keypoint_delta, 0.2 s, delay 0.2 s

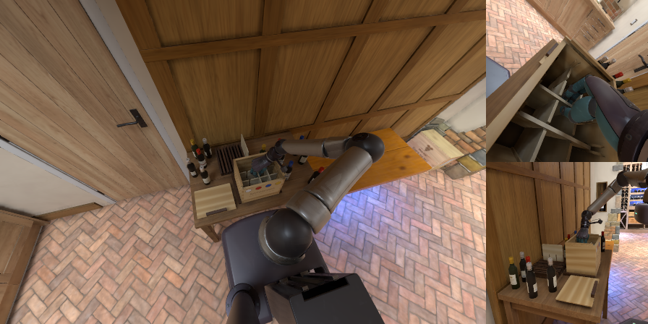R 86 845 469, -2 100 2, -96 -1 -27, 3, tips 15 37 124, 24 55 126, 6 55 126, -10 42 56, -22 42 51. Base. Camera 991, 0 84 55, 100 0 0

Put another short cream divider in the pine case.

R501500500509500502493500498t500496500i500505500m500505500r500499502l501500500 B500500500
